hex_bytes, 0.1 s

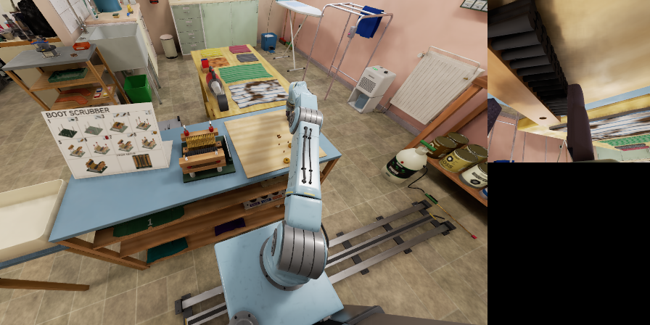R 269 623 872, 0 94 34, -100 0 -1, 70. Base. Head -19 52. Camera 666, 0 78 62, 100 0 0

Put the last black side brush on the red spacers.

8127F582F80080080005D800800800800800
